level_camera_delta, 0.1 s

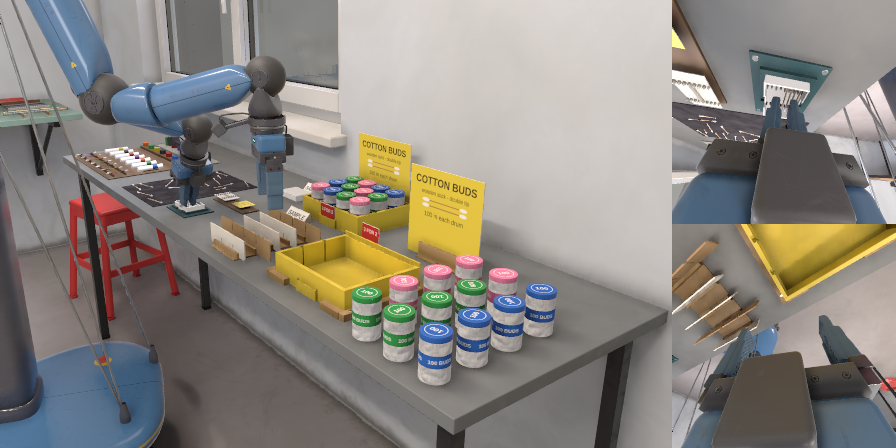R -128 349 1194, 0 100 0, 28 0 -96, 94. L -389 485 1623, -25 90 34, -81 0 -59, 13. Base. Camera 511, 0 32 95, 100 1 0

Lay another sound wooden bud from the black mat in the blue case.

R500500500 L499487502 B500500500
